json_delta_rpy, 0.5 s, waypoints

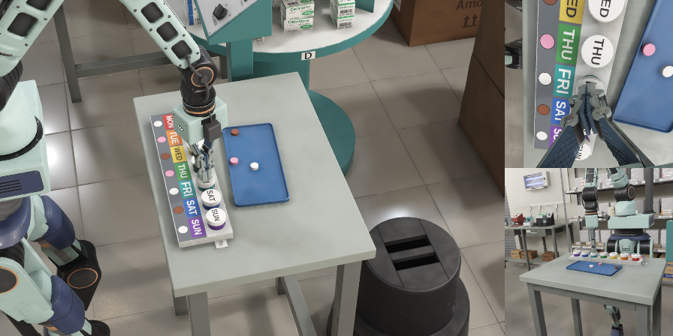R 412 -62 60, 0 -1 -100, 91 41 -1, 0. Camera 226 -1313 1329, 16 69 -71, 97 -24 -1

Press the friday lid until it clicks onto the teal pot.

{"arm": {"position": {"x": 3.6, "y": 14.7, "z": 10.0}, "rotation": {"roll": 0.3, "pitch": 0.6, "yaw": -0.1}}}
